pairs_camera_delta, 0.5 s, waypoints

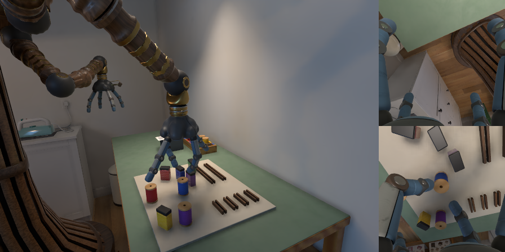R -25 137 685, 5 97 23, 77 11 -63, 47, tips 0 -33 179, 146 0 158, 0 34 179, -144 0 159. L -542 -121 1283, 5 97 24, 70 13 -70, 195, tips 0 110 179, 110 0 179, 0 -110 179, -110 0 179. Base. Camera 409, -5 -97 -24

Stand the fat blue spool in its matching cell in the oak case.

R: position x=+1 y=+52 z=+7 rotation rx=-0.2 ry=+0.5 rz=+0.0 grip=-1 thumb thumb_x=+0 thumb_y=+0 thumb_z=+0 index index_x=-1 index_y=+0 index_z=+0 middle middle_x=+0 middle_y=+0 middle_z=+0 ring ring_x=-2 ring_y=+0 ring_z=-2 | L: position x=+0 y=+0 z=+1 | base forward=+0 left=+0 turn_left=+0.0
